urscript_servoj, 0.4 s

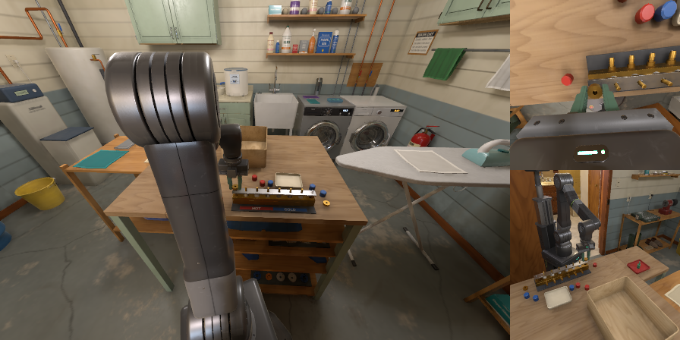R joints 11 18 95 0 67 -167, 437 -139 953, 0 0 -100, -41 -91 0, 27. Torso joints 357. Base. Camera -87 -31 1415, 76 -28 -58, -35 -94 0
servoj([0.1895, 0.3114, 1.6566, -0.0006, 1.1771, -2.9132])
rq_move(193)
set_torso([0.357])
set_base([0.000, 0.000, 0.0000])

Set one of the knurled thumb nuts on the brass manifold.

servoj([0.1905, 0.3171, 1.6615, 0.0006, 1.1650, -2.9142])
rq_move(255)
